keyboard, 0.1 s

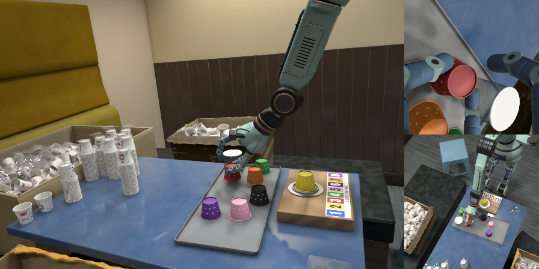R 43 350 828, -62 74 27, 1 -34 94, 41, tips 0 -30 146, 24 13 145, -25 15 146. Camera 419, -3 29 96, 99 10 0

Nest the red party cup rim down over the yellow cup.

> d7 r17 s5 x4 thumb 0 1 0 middle 0 -1 0
